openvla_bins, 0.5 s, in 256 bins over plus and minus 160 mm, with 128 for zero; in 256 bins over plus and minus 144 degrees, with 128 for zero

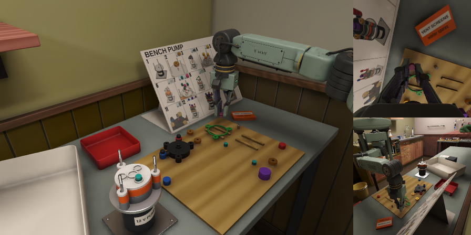R 163 -25 880, 2 88 48, 87 22 -45, 13. Base. Camera 1237, -2 -88 -47

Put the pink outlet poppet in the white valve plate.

84 130 46 128 119 123 18 128 128 128
